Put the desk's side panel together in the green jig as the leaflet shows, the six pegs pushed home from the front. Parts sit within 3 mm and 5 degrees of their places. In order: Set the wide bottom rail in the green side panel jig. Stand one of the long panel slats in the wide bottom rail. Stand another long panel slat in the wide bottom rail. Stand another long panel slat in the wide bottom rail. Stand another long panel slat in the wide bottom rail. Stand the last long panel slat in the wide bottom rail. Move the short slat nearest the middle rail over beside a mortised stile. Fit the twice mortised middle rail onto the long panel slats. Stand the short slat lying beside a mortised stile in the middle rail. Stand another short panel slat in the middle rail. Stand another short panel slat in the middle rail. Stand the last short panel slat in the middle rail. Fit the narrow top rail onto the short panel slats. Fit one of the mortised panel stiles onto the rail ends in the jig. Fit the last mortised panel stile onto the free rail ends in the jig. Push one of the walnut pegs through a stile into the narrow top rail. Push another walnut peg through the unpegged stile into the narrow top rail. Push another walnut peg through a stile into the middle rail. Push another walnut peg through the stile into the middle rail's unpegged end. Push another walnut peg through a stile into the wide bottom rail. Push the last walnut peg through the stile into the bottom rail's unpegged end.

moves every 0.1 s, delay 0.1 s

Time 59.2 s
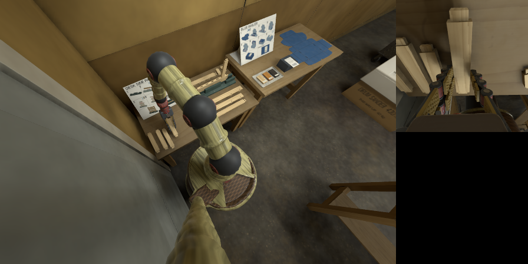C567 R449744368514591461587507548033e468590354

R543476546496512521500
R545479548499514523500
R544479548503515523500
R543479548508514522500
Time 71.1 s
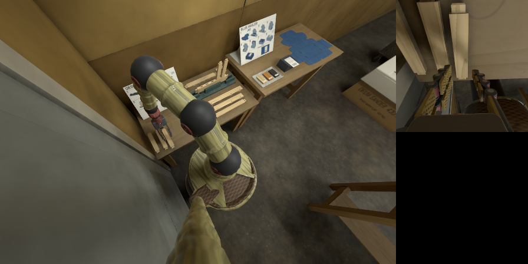C567 R440740344522591464585500552043e459583340

R502514500
R502518500500500499500
R501517500
R502515499
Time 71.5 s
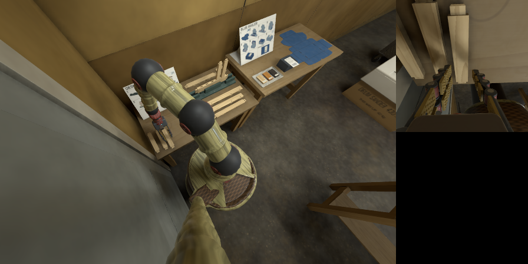C567 R440745344522591464585500552043e458587341

R502513500
R501510500
R501509500
hold
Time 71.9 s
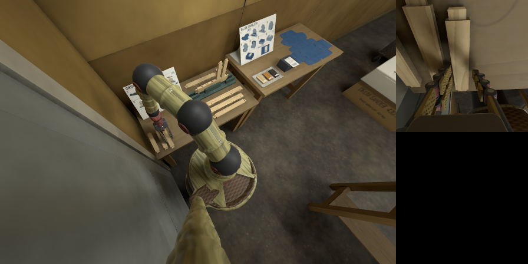C567 R440751344523590464585499552043e456592342

R501501500500500501481
hold
hold
Re494502502
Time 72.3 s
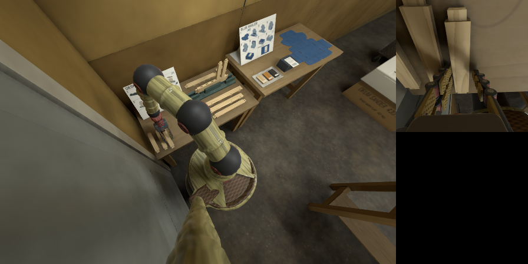C567 R440753344522591464585500552043e456593343

hold
hold
hold
hold
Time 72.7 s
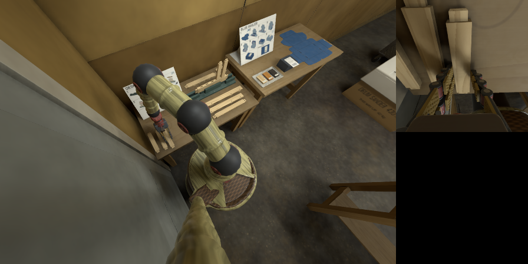C567 R440753344522591464585501552033e456593343

hold
hold
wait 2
R503490500
R506479504499500501500
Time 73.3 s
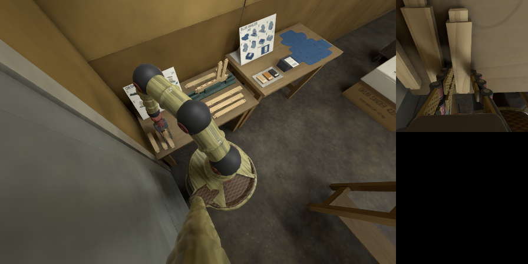C567 R440753344522591464585500552033e456593343

R513468515497502505500
R522465527494504510500
R531469539493508515500
R536476546494512518500
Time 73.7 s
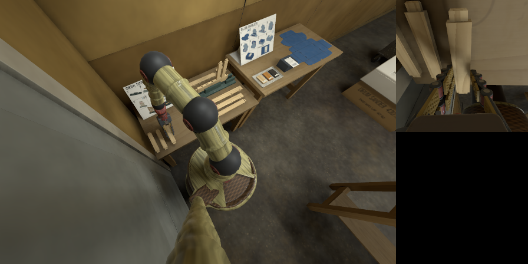C567 R446741352511590459587512549033e465584347

R538480549497515520500
R537481550501516521500
R538481550505516521500
R538481550508515521500
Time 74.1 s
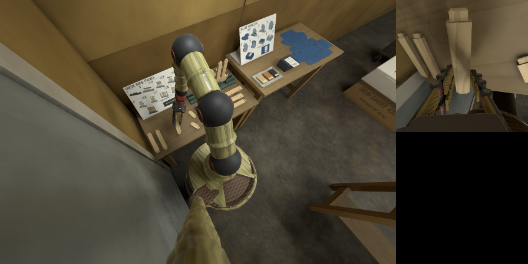C567 R460733372475587457588539529033e491578359

R538480550512513520500
R537480550515512518500
R537480550518510516500
R537480551520509514500e542500499
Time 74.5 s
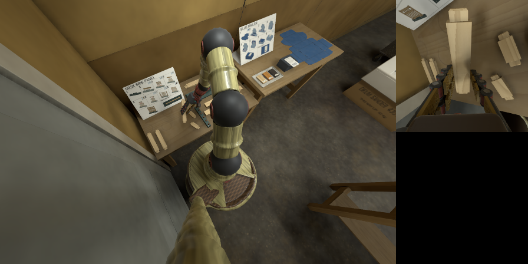C567 R475725394445581480578558522033e516575361

R537480551522508511500e537500499
R537481551523507509500
R537481550525507506500
R537480550526506504500
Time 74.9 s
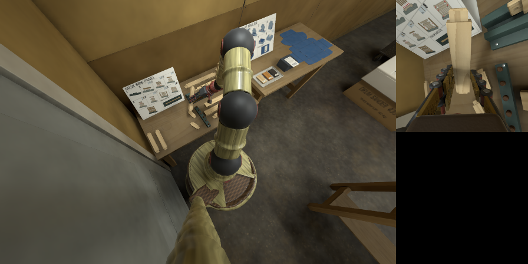C567 R491718415432573510571562532033e533575360

R537479550526506501500
R537479550526506499500
R537479551526506496500
R537480550526505494500
